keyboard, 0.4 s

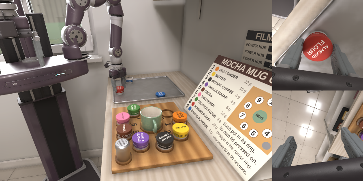R -328 107 440, 0 100 0, 80 0 61, 94. L -123 392 925, 1 100 1, 74 -1 67, 58. Base. Camera 436, -2 41 91, 100 5 0

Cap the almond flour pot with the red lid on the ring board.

R> d1 w1 L> d33 r44 s44 e4 x10
